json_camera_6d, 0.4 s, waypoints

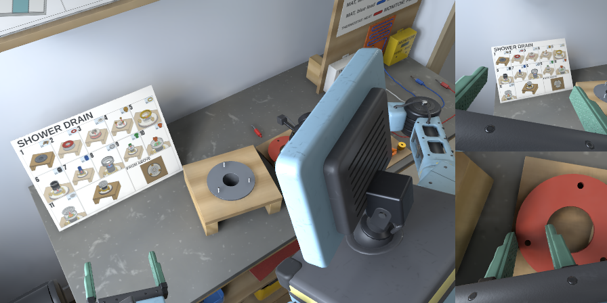R 181 23 1349, -30 45 84, 54 -65 54, 38. L -203 217 779, -36 -66 66, 90 -6 43, 110. Base. Camera 1910, -1 -65 -76
{"right": {"position": [0.181, 0.023, 1.349], "rotation": [-0.784, -0.619, 0.047, 0.542, -0.646, 0.537], "gripper": 0.038}, "left": {"position": [-0.203, 0.217, 0.779], "rotation": [0.239, -0.751, -0.616, 0.902, -0.063, 0.427], "gripper": 0.110}, "base": [0.000, 0.000, 0.000]}

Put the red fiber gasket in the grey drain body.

{"right": {"position": [0.167, -0.001, 1.306], "rotation": [-0.766, -0.639, 0.065, 0.570, -0.630, 0.528], "gripper": 0.000}, "left": {"position": [-0.203, 0.217, 0.779], "rotation": [0.239, -0.751, -0.616, 0.902, -0.063, 0.427], "gripper": 0.110}, "base": [0.000, 0.000, 0.000]}
